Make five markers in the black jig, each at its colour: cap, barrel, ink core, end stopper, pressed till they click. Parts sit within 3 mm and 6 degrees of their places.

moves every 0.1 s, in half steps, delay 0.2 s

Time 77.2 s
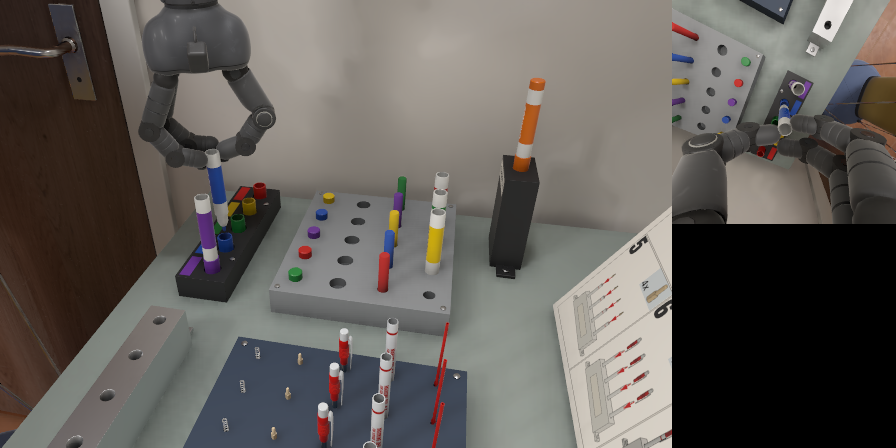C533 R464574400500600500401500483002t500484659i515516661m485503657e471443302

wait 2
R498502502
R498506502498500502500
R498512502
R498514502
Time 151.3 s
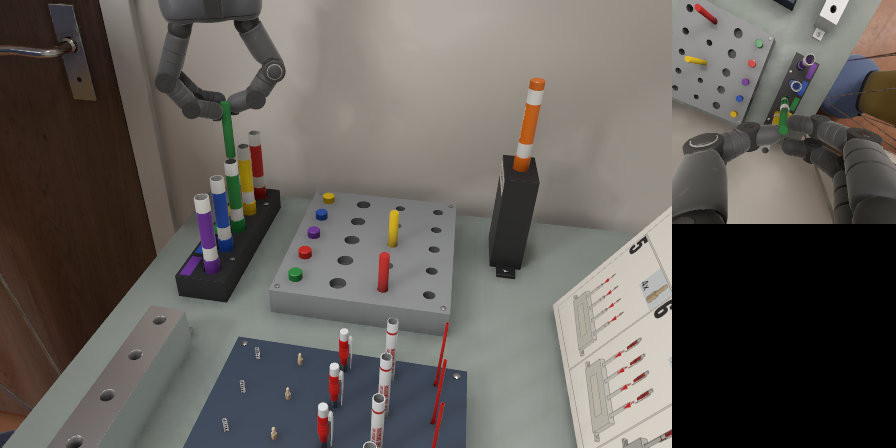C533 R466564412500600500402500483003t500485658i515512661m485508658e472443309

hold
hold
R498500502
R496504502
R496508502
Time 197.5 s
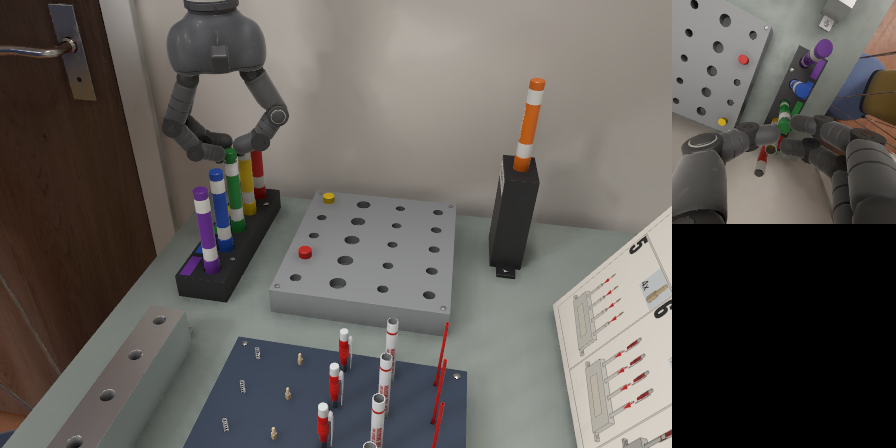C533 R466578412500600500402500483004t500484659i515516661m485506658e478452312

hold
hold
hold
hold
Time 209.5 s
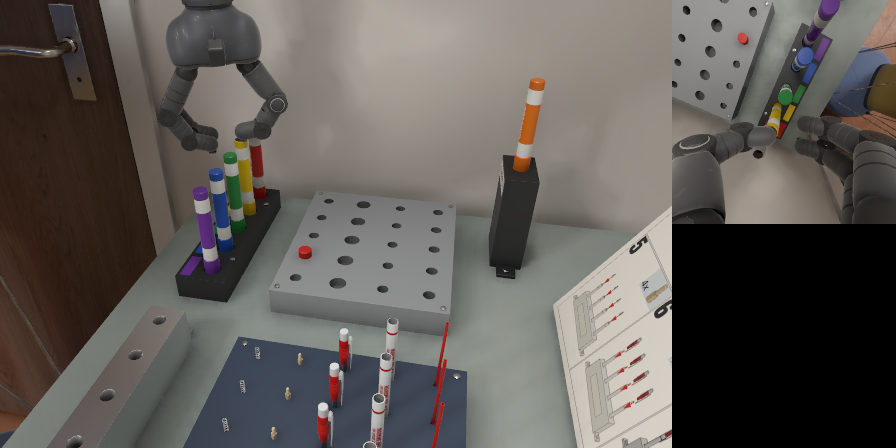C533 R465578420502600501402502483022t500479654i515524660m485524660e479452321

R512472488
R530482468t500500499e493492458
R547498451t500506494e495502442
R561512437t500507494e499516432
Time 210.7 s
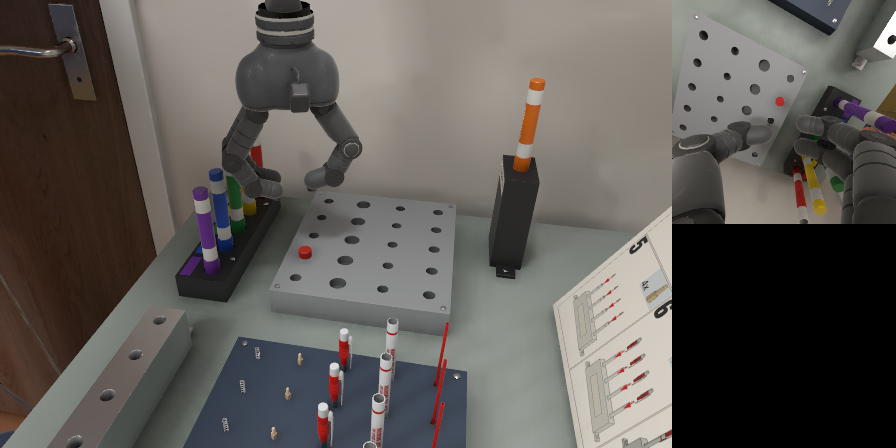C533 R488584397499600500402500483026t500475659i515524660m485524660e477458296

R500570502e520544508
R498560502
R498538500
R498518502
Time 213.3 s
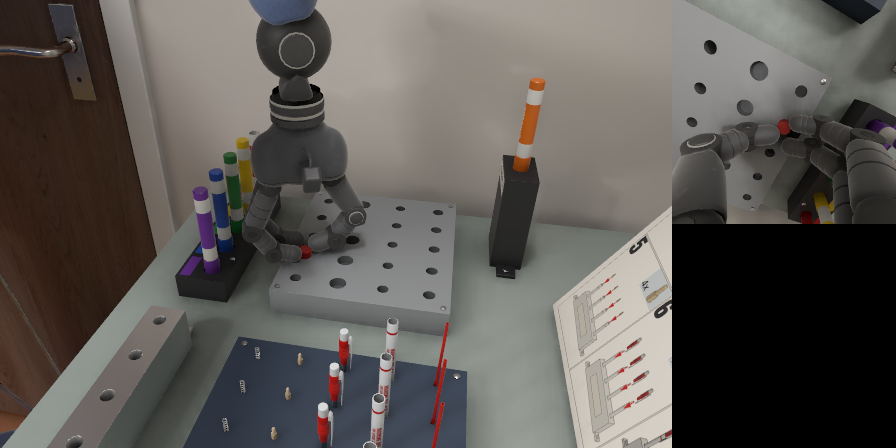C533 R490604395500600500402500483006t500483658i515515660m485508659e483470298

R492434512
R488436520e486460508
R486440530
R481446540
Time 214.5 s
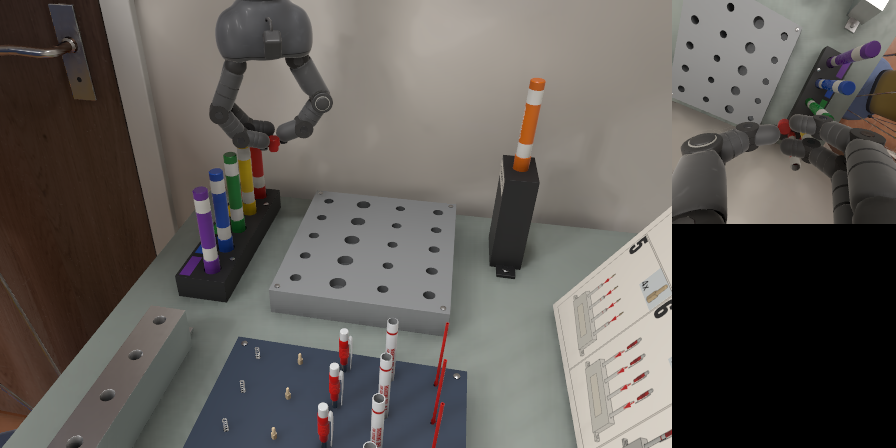C533 R479574418500600500402500483005t500484659i515515661m485506658e478451316

R473504552
R482516530
R492516514
R498508506
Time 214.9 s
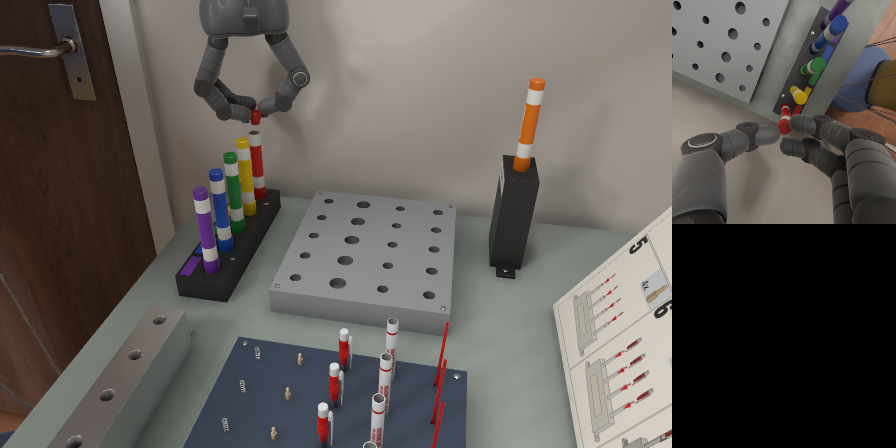C533 R472573433500600499402500483005t500484659i515515661m485506658e478450331

hold
hold
R496498502
hold
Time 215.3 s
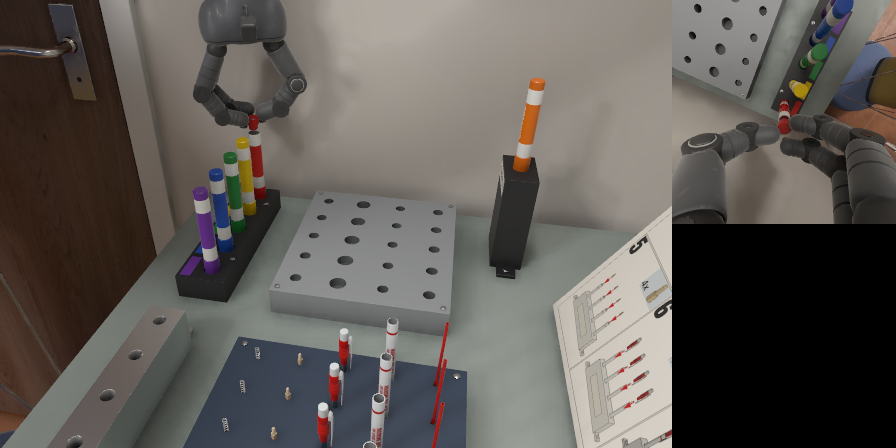C533 R471575434500600500402500483005t500484659i515515661m485506658e479452333

hold
hold
R498502502
R498504502
R498510502
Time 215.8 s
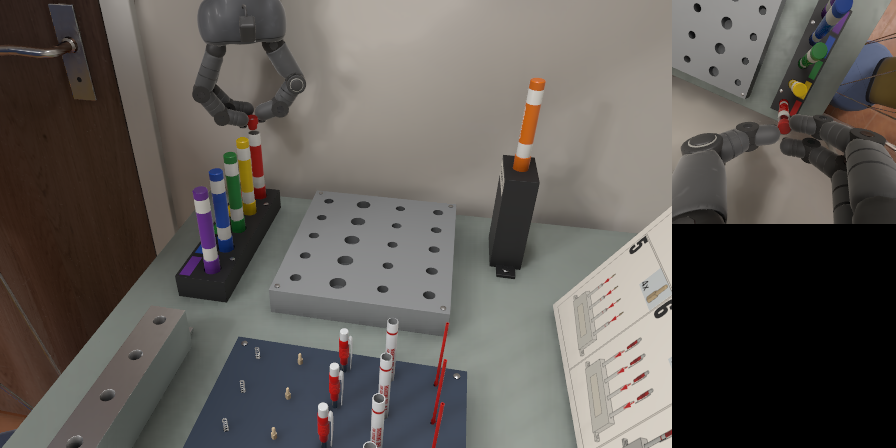C533 R471575434500600500402500483005t500484659i515515661m485506658e479452333

R498512502
R498514500
R498512500
hold
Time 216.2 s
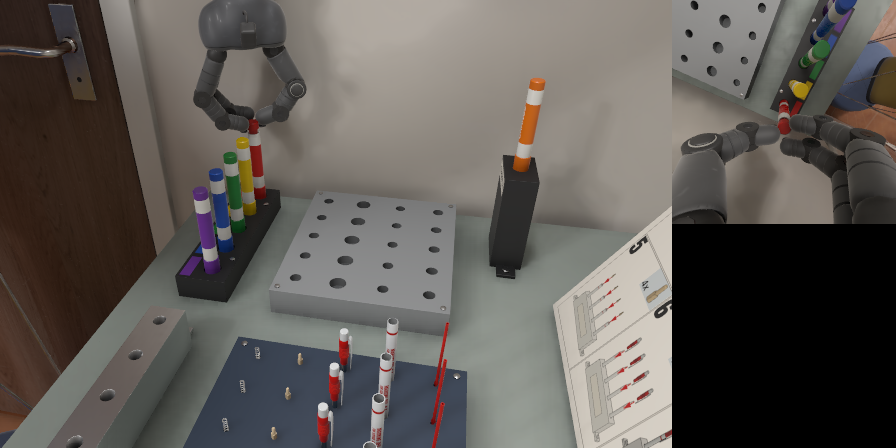C533 R471578434500600500402500483005t500484659i515515661m485506658e480453333

hold
R498502502
hold
hold
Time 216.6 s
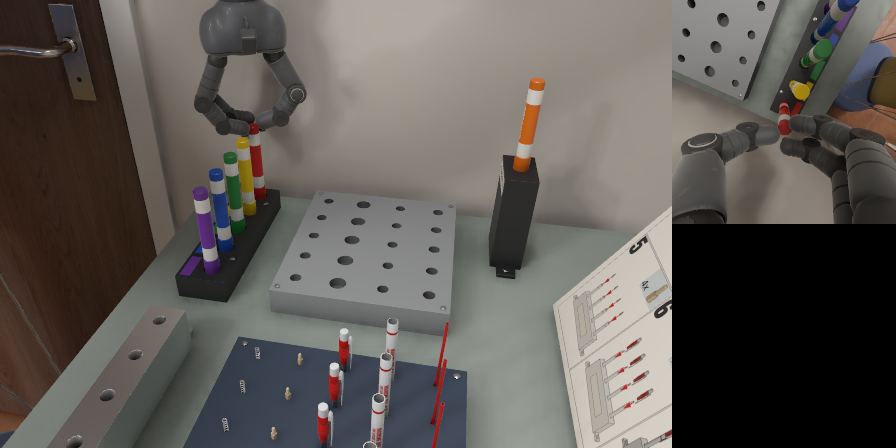C533 R471579434500600500402500483004t500484658i515515660m485506658e480454333

hold
hold
hold
hold
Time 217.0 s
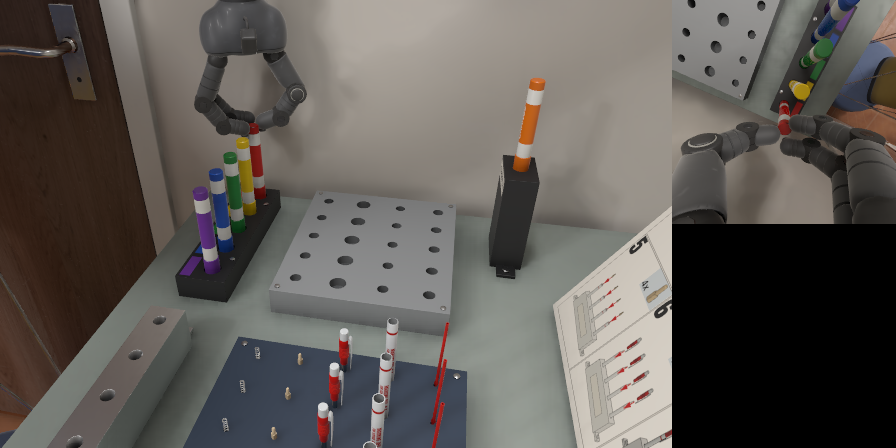C533 R471579434500600500402500483004t500484658i515515660m485506658e480454333

hold
hold
hold
hold
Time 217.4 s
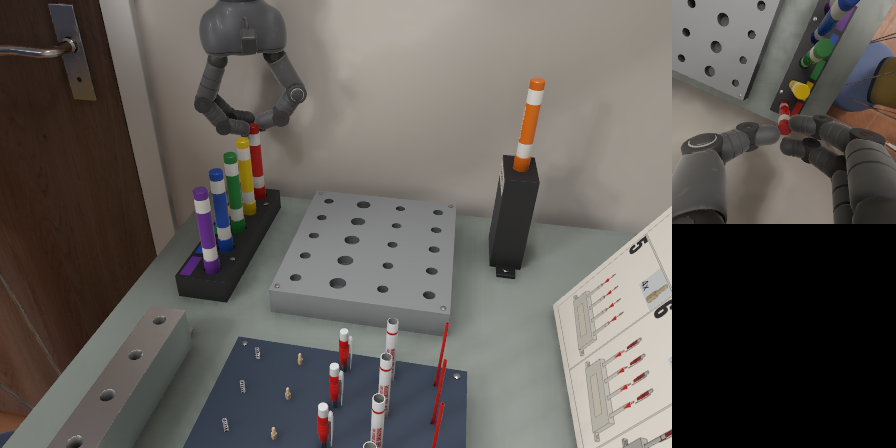C533 R471579434500600500402500483004t500484658i515515660m485506658e480454333

hold
hold
hold
hold
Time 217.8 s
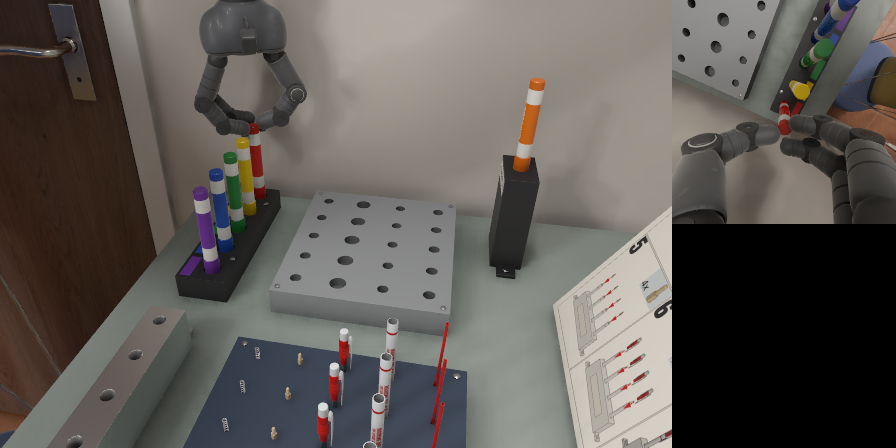C533 R471579434500600500402500483004t500484658i515515660m485506658e480454333

hold
R498500502t500504499i500494498m500499500
Rt500502499i500497499
R498498502t500499500i500501500m500501500
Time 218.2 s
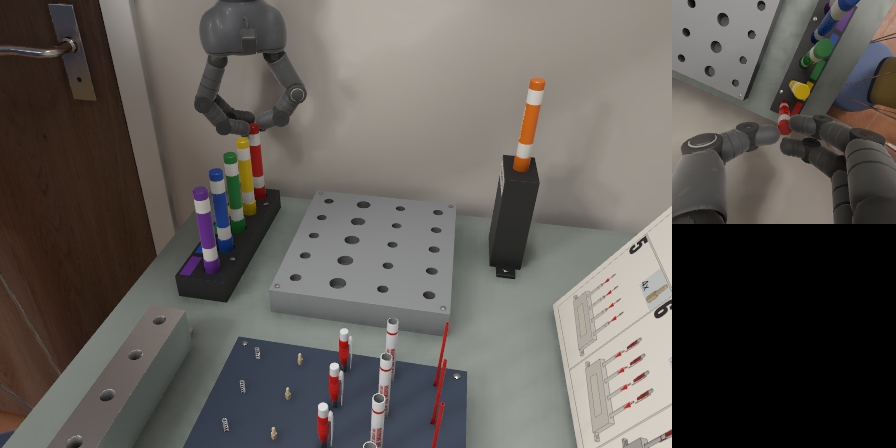C533 R471579434500600500402500483004t500484658i515515660m485506658e480454333

R498496500t500498500i500502500m500503500
R496486500t500497500i500503500m500504500
R492478498t500496500i500504500m500505500
R484476494t500491500i500508500m500514501
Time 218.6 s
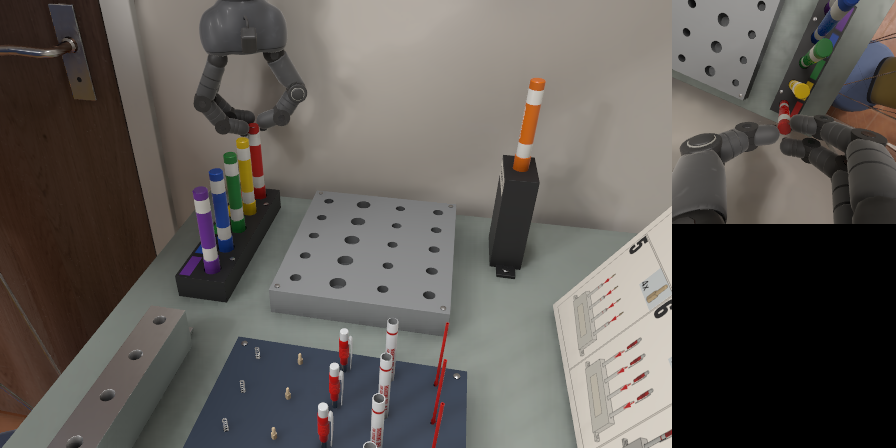C533 R471579434500600500402500483006t500483659i515516660m485507658e480454333

R476482490t500494500i500505500
R476492490t500497500m500510502
R480502492m500505501e498498494
R488512496
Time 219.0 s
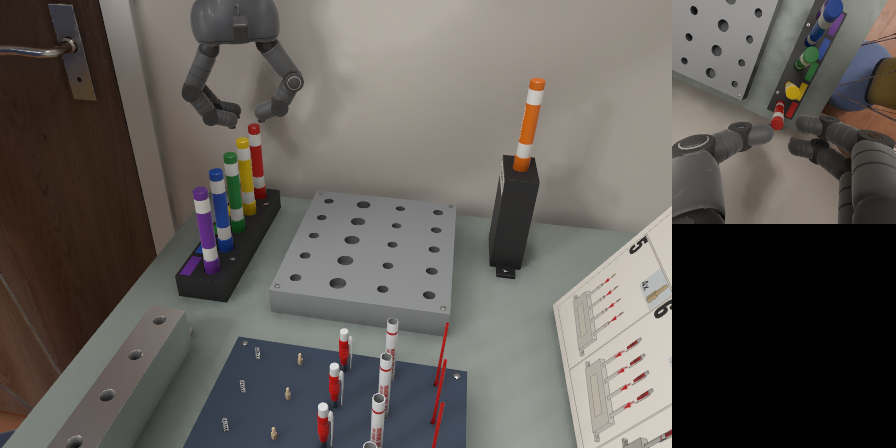C533 R468575433500600500402500483023t500475659i515523660m485518659e479452331

R496516500
R500518502
R502520502
R502524502
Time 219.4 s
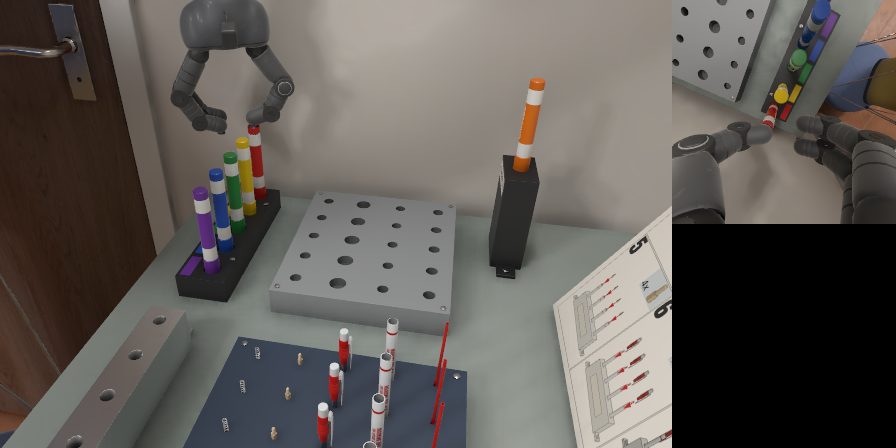C533 R466577431500600500402500483025t500476658i515523661m485523660e479452331

R500524500t500497504
R498522500t500495507
Rt500494508
Rt500493509
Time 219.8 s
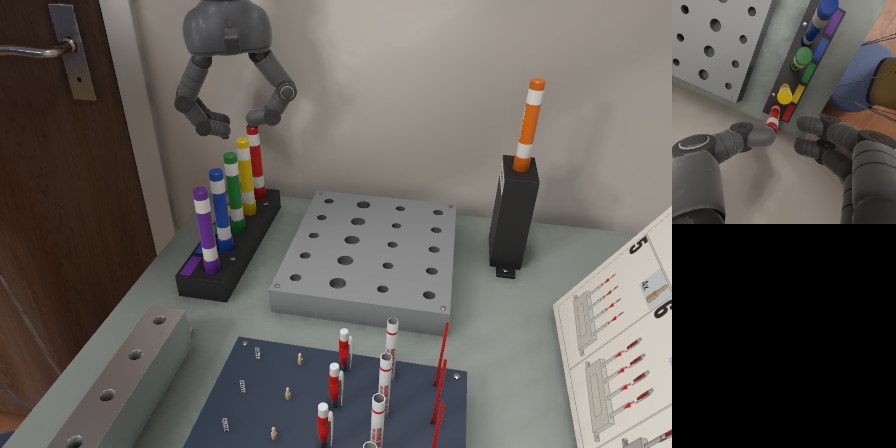C533 R467578432501600500402501483022t500479653i515523661m485523660e480453331

Rt500491510
R496516500t500490511
R496500500t500489512
R498478500t500489512
R502448500t500490510
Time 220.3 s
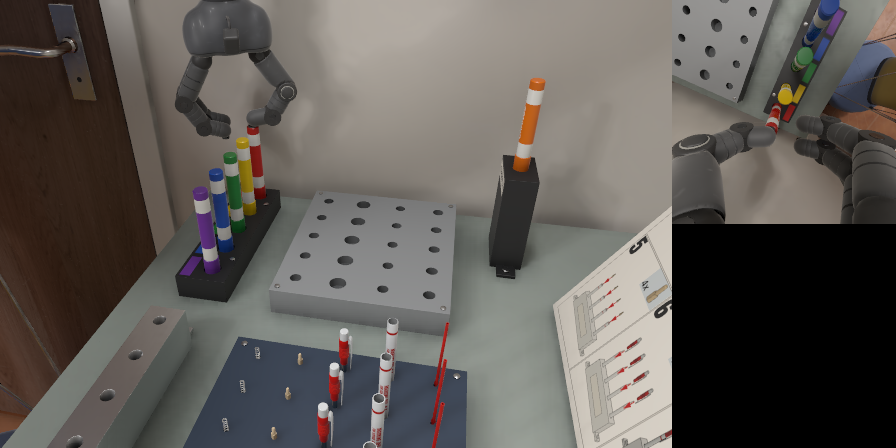C533 R467578432502600501402502483022t500478654i515523661m485523660e480453331

R508420498t500494505e476454478
R520406496t500504496e470446474
R532412494t500507493e472454474
R532434494t500506494
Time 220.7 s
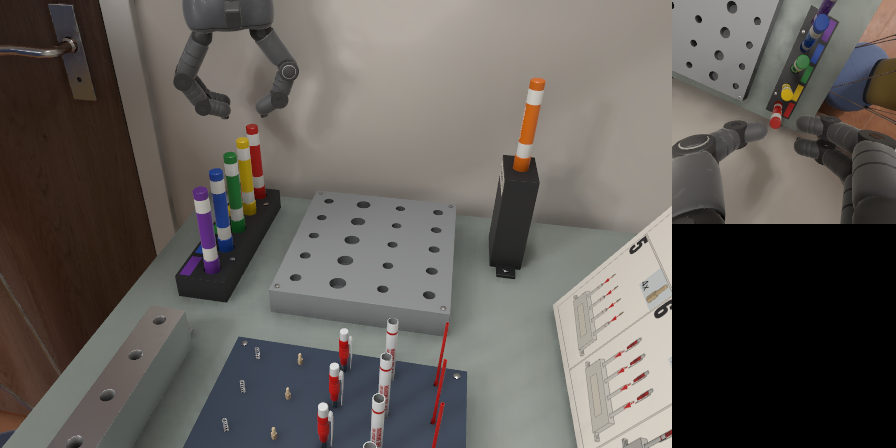C533 R468568431500600500402500483033t500467666i515523661m485523660e477447328

R526454496
R514476500
R504490502t500501499
R498498502
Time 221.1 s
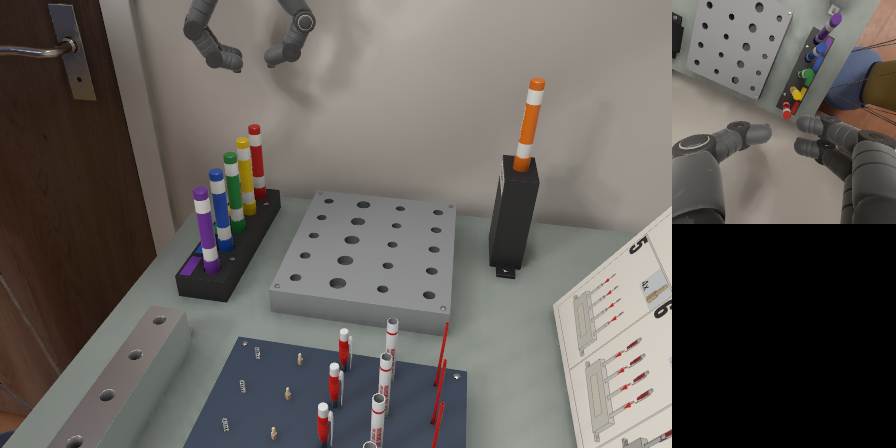C533 R474554430500600500402500483027t500474659i515523661m485523660e472439324

hold
hold
hold
hold
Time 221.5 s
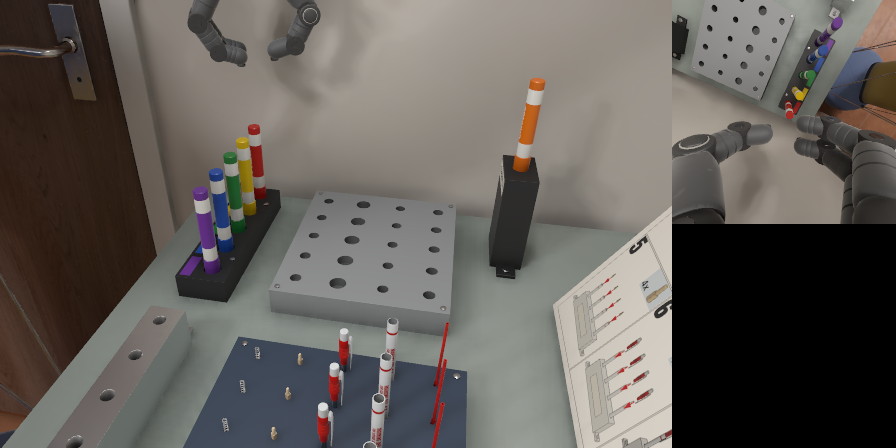C533 R475553430500600500402500482025t500475658i515523661m485523660e471439324

hold
hold
hold
hold
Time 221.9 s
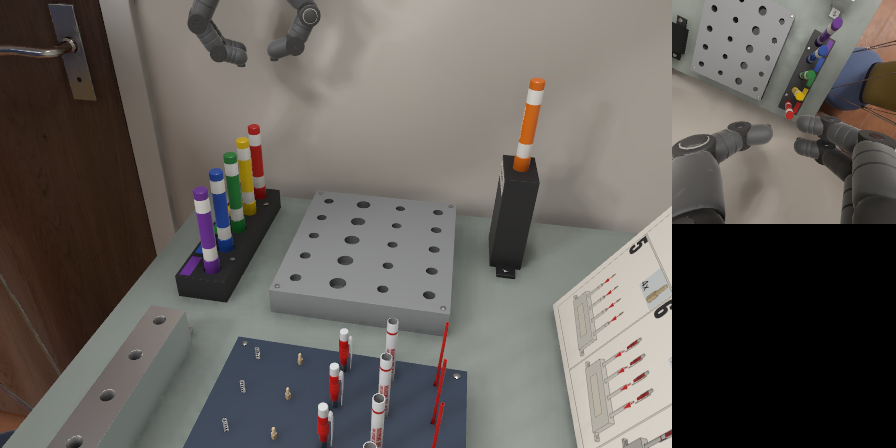C533 R475553430500600500402500482025t500475658i515523661m485523660e471439324

hold
hold
hold
hold
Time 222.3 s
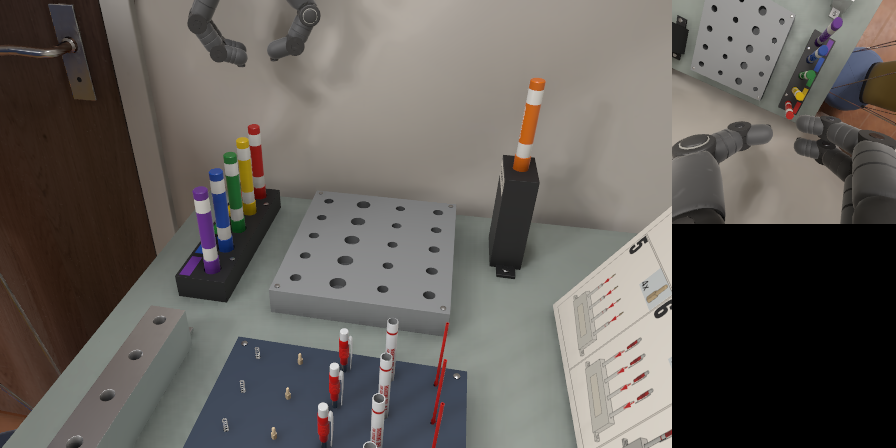C533 R475553430500600500402500482025t500475658i515523661m485523660e471439324

hold
hold
hold
hold
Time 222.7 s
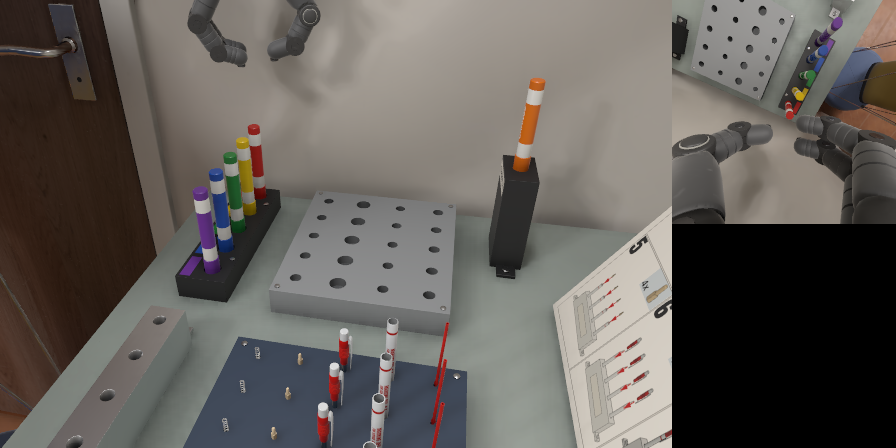C533 R475553430500600500402500482025t500475658i515523661m485523660e471439324

done
